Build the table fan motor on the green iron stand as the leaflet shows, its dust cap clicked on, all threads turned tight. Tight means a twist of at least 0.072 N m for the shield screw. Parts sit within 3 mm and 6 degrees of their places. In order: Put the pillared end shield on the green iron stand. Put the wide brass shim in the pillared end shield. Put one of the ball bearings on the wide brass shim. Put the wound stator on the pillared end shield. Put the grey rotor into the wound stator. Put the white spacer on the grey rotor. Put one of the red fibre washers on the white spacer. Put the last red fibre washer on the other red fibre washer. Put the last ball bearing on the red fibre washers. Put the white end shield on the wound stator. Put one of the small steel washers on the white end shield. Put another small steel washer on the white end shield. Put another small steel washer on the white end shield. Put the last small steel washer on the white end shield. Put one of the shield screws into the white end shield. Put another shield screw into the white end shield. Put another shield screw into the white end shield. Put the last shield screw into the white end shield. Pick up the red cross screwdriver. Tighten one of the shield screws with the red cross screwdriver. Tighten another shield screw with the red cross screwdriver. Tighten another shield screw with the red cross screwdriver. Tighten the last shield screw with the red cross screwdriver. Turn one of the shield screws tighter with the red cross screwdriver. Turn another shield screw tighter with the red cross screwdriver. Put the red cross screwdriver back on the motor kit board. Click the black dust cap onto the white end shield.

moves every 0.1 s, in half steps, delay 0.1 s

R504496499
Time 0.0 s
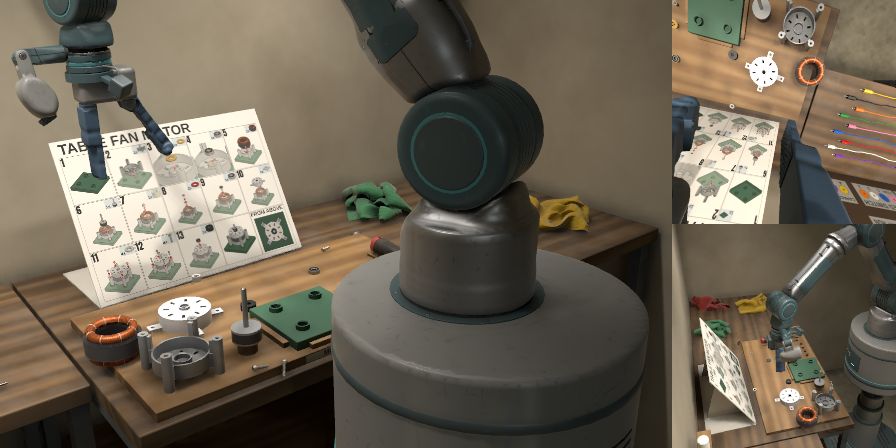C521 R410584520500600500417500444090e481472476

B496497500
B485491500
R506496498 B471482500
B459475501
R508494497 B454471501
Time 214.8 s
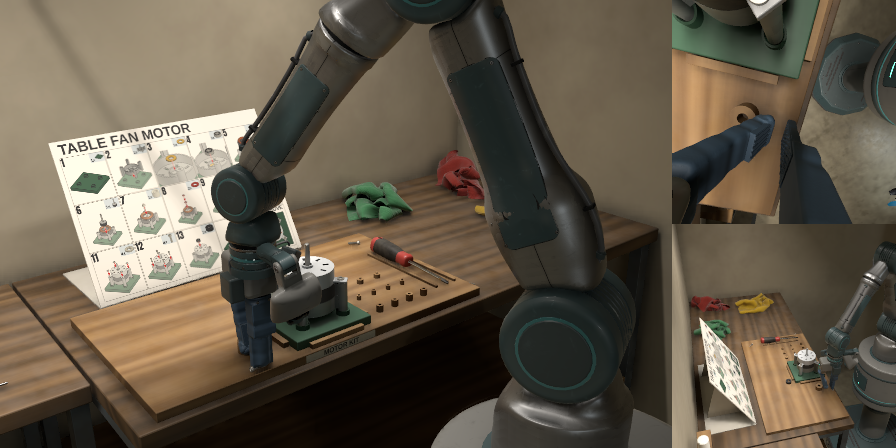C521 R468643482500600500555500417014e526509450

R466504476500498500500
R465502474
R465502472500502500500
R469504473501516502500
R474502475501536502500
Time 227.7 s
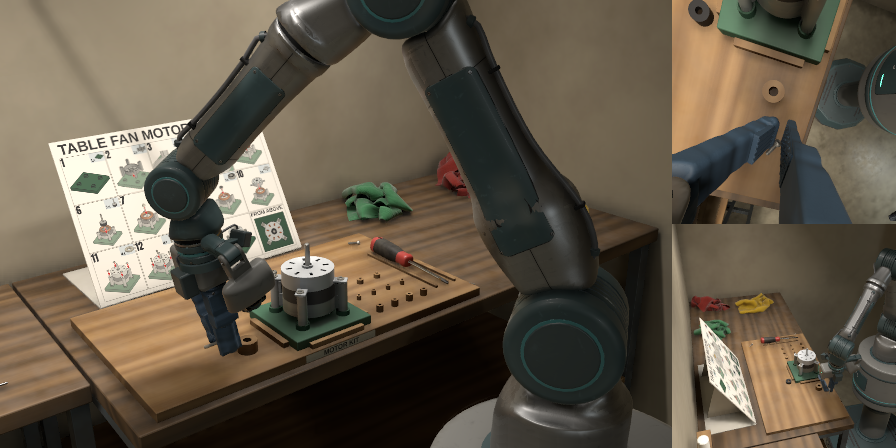C521 R455639478508599506560500420008e518512448

R476528475488500519500
R492524488
R499518496497500503500
R502510499
hold
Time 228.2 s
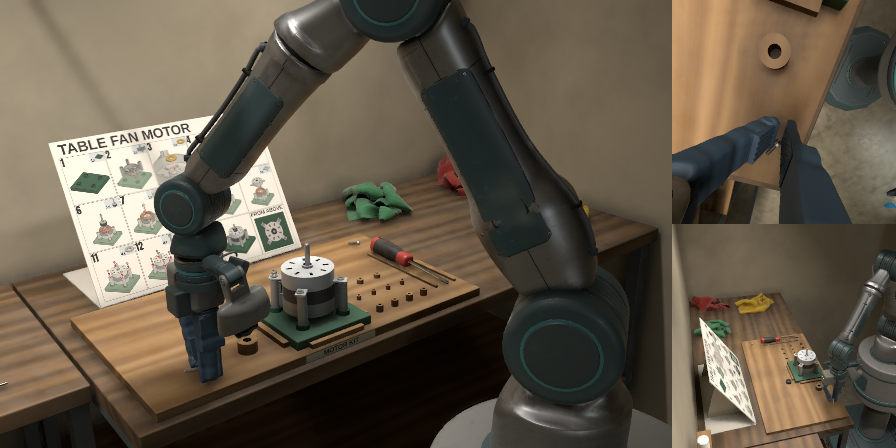C521 R452645475500600500560500420008e516514449

hold
R502498499501500502518
hold
R502498499500500500500
hold
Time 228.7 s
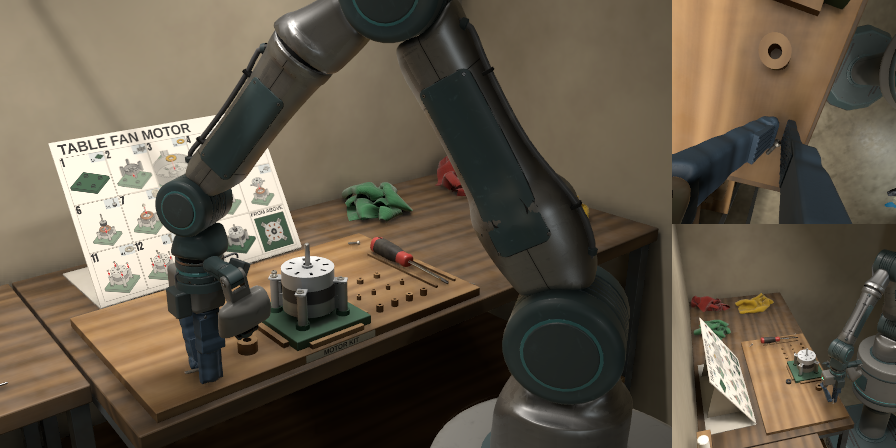C521 R452645475499600500560501420014e516513449

hold
hold
hold
hold
R499488496
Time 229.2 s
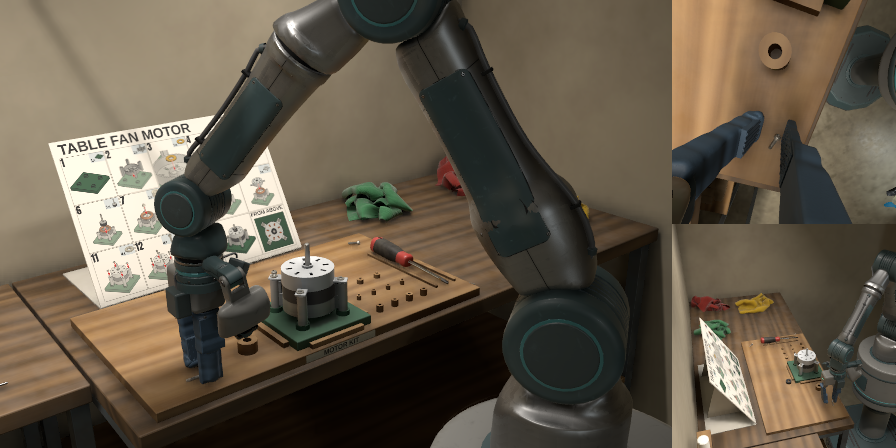C521 R452645475500600500560500420026e516514449

R496478495
R495472493
R495472493
R494472494
R494474494
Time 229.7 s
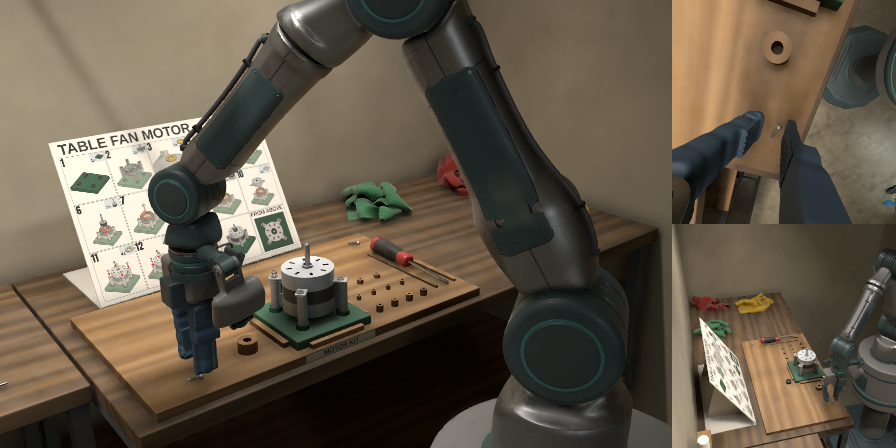C521 R450640474500600500560500420026e517512448

R499482496
hold
hold
hold
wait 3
R490506501500514500500
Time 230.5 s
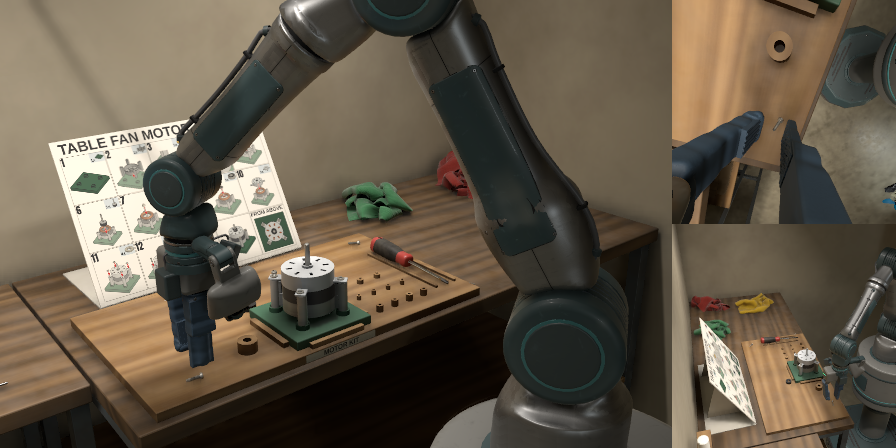C521 R449637473500600500560500420026e519512447

R478514504500528500500
R468520505500538500500
R472518504501536502500
R484516502501522502500
R496512501
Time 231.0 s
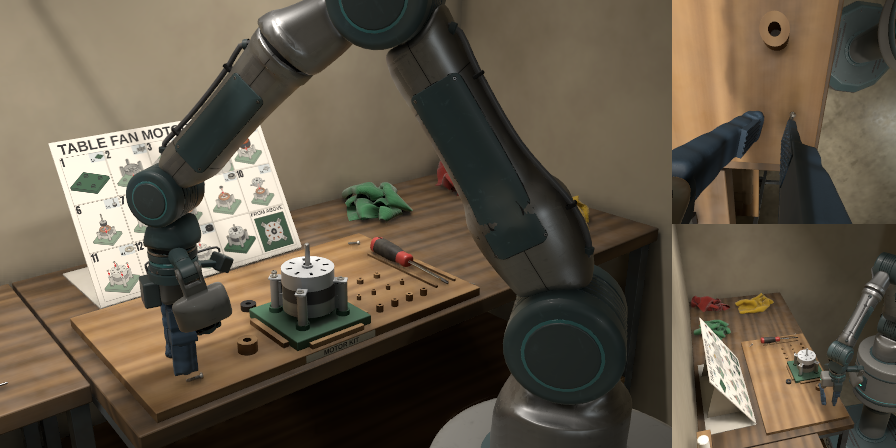C521 R443641474500600500538500408026e513515449

R501508502
R503506501500500500500
R502502499
hold
hold
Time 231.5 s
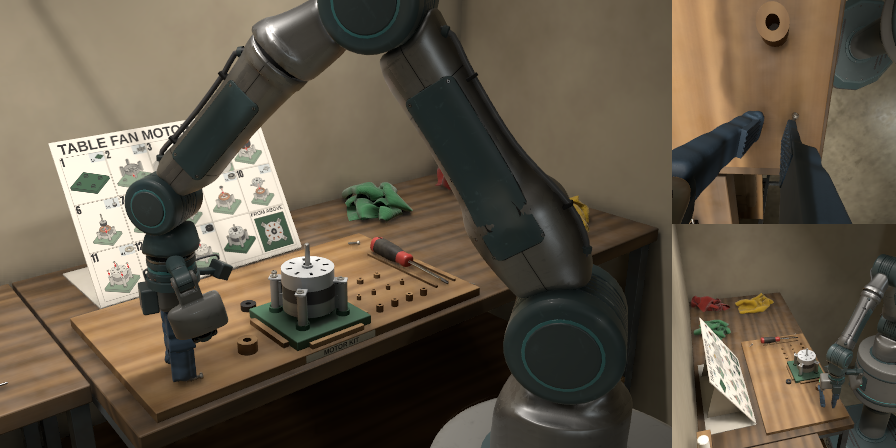C521 R443644475500600500537500407026e511516449

R510500503500506500500
R517502507500516500500
R526502512500534500500
R531502514500550500500
R536504512500550500500
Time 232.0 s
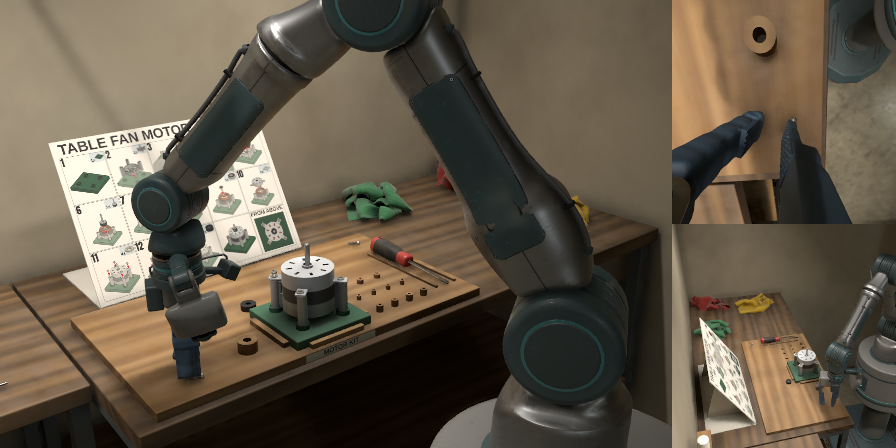C521 R445643476500600500522500402026e512516450

R543504508500538500500
R546504503500516500500
R549504500499494498500
R543504495499466498500
R538504493502444499500
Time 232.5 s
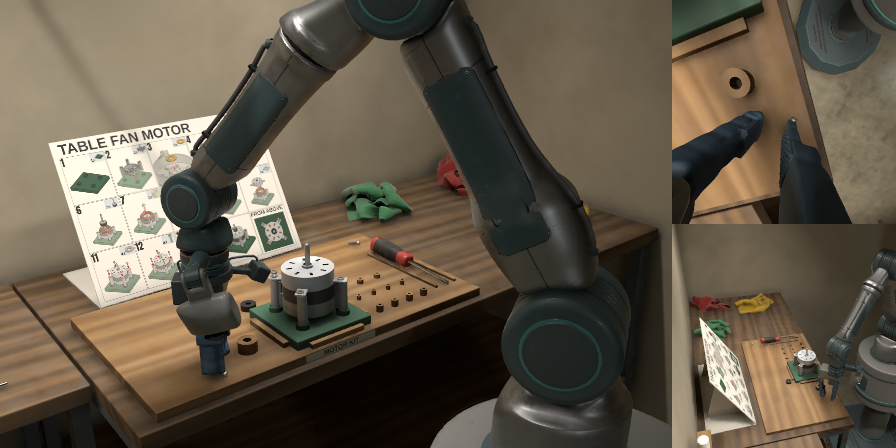C521 R454643477500600500505500400026e517513450

R533504492502430499500
R531504493502426499500
R529504498499432498500
R525504499499442498500
R520504503499456498500
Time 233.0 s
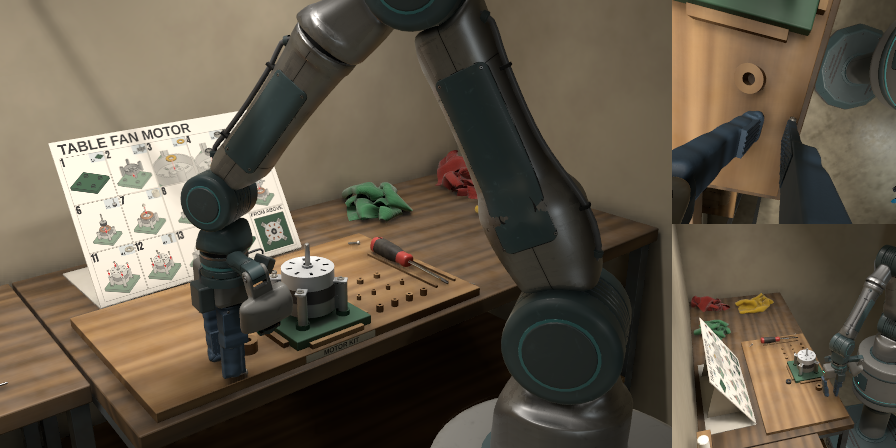C521 R460643476500600500558500419026e521511448

R518504504502470499500
R514504503502484499500
hold
hold
R511492502500502500500
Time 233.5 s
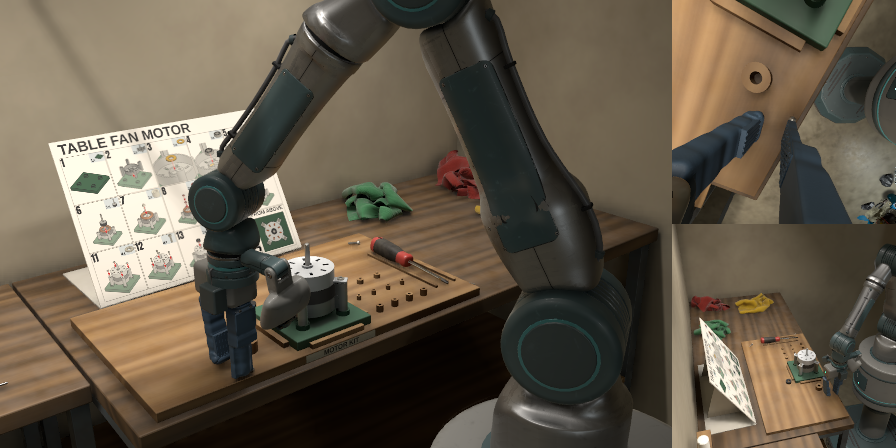C521 R462643476500600501572501431026e523510448

R518480502503506503500
R536478504507518508500
R548486504513526512500
R542508504512524509500
R524526502506514506500
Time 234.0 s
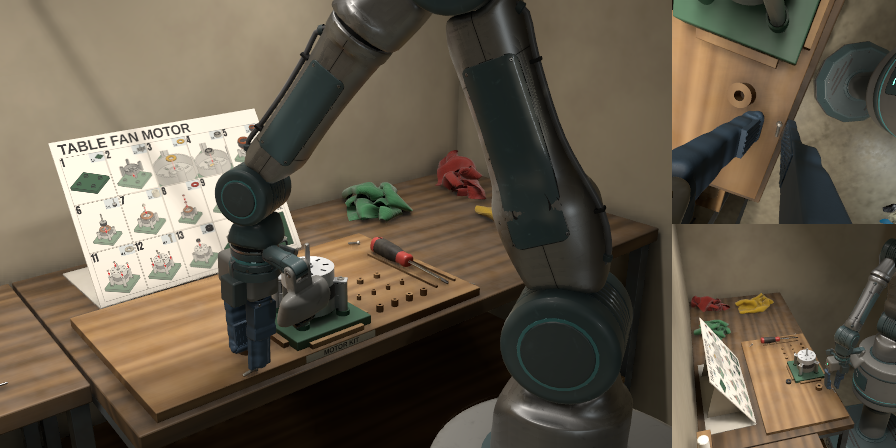C521 R470641478494600507563509422026e531507445

R507530502
R503522501
R502510499
hold
hold
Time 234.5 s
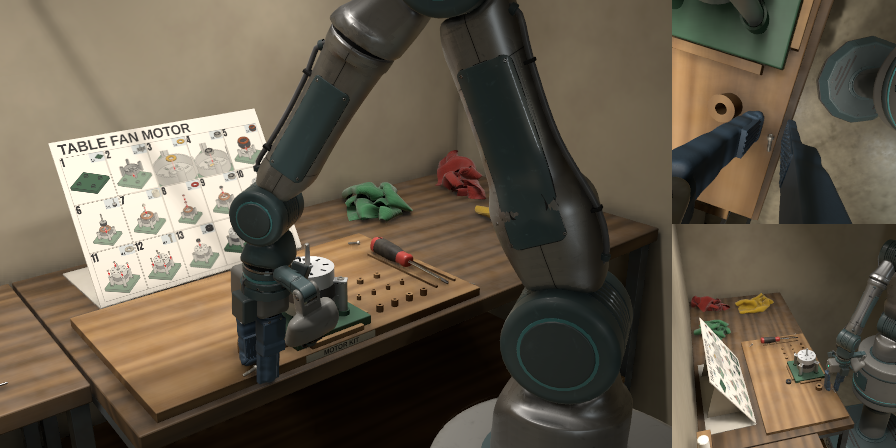C521 R471647478493599508559511420026e529508446

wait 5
R499502504
R499506509501500497500
hold
hold
R503504501
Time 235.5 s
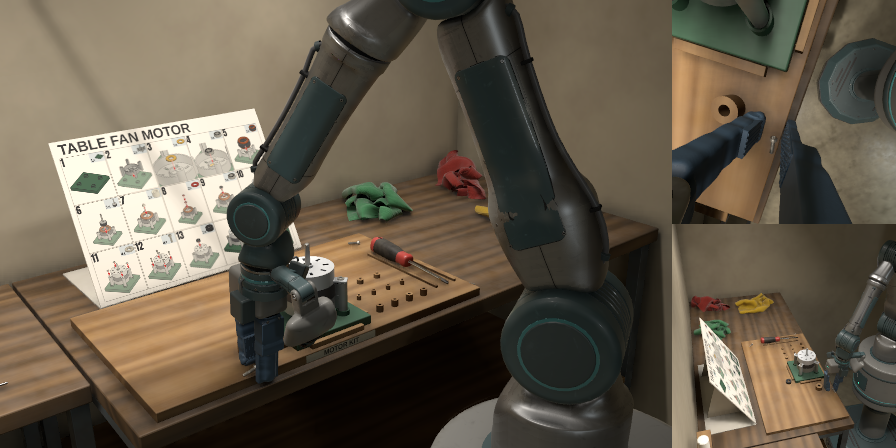C521 R471647479494599509560511421025e528508447

hold
hold
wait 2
R503506501500502500492
hold
hold
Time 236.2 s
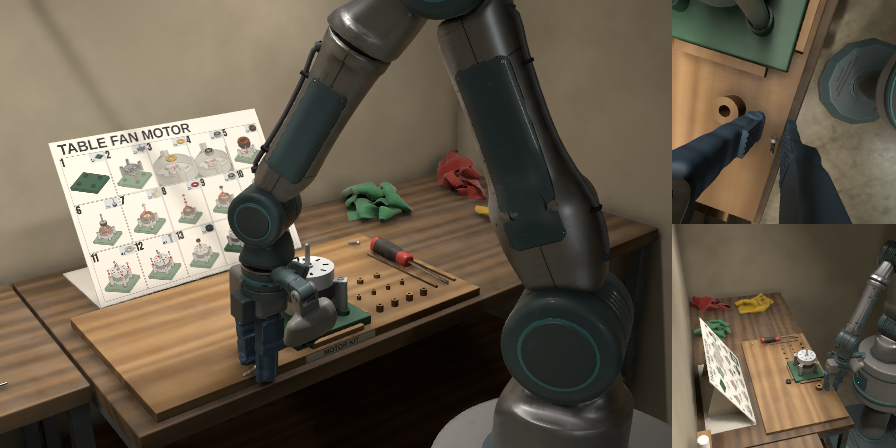C521 R471647479493599510559512420023e528508447

R502504499497500499500
R502504499499500498493
hold
R502502499500500500496
hold
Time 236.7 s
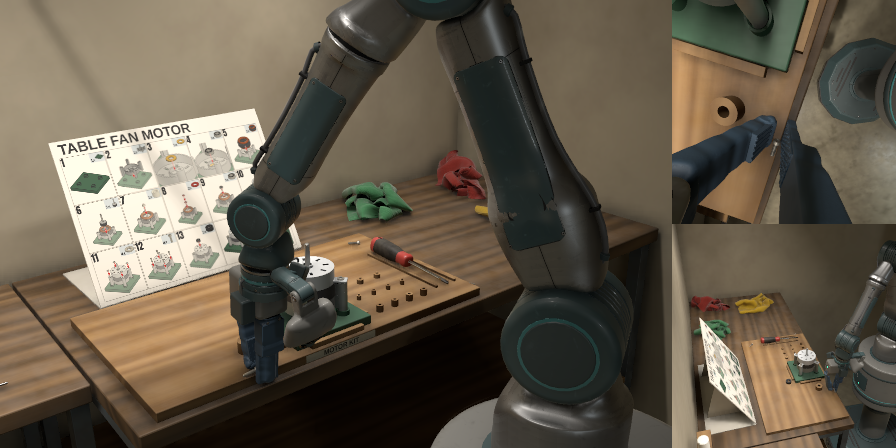C521 R471647479494599509559511420009e528508447

R503500501499500498497
R505486507502500495500
R506470517507500489500
R510460541515502471500
R512458568526502454500
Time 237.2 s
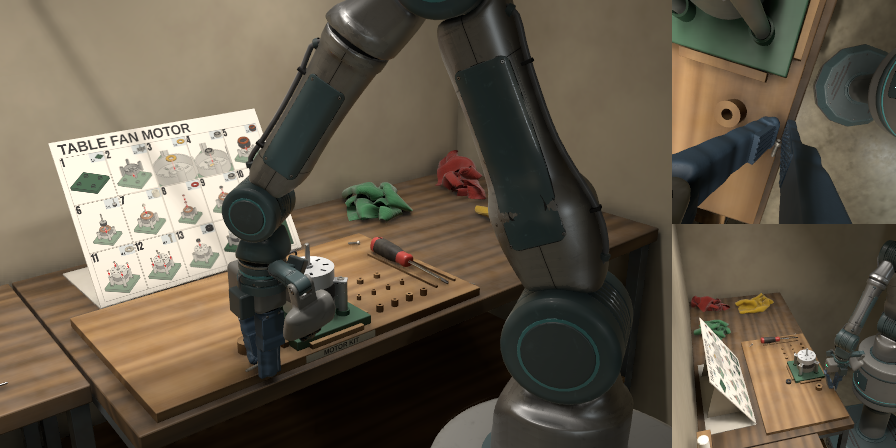C521 R472644480500599511560509420008e528508447

R517464583532504442500
R518466581534504441500
R517482566529504449500
R514496550523502462500
R510502528513500478500
